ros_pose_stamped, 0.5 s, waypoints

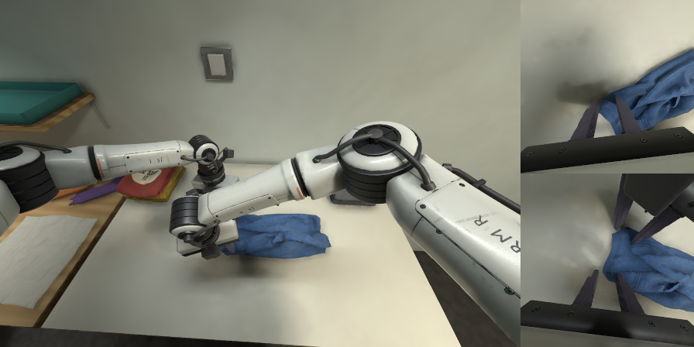R 371 122 23, 18 -6 -98, 29 -95 11, 39. L 483 124 23, -10 -14 -98, -25 -96 16, 39. Base. Head 3 46. Camera 151 4 571, 70 4 -72, 5 -100 0
right_pose: {position: {x: 0.3705, y: 0.1215, z: 0.0233}, orientation: {x: 0.984, y: 0.152, z: 0.084, w: 0.042}}
right_gripper: {position: 0.0394}
left_pose: {position: {x: 0.4828, y: 0.1243, z: 0.0233}, orientation: {x: 0.988, y: -0.129, z: -0.042, w: 0.076}}
left_gripper: {position: 0.0387}
base: {forward: 0.0000, left: 0.0000, turn_left: 0.000}
head: {pan: 0.050, tilt: 0.798}

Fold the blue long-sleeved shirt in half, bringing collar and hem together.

right_pose: {position: {x: 0.3706, y: 0.1213, z: 0.0162}, orientation: {x: 0.984, y: 0.153, z: 0.085, w: 0.043}}
left_pose: {position: {x: 0.4824, y: 0.1234, z: 0.0170}, orientation: {x: 0.988, y: -0.129, z: -0.040, w: 0.076}}
head: {pan: 0.038, tilt: 0.795}
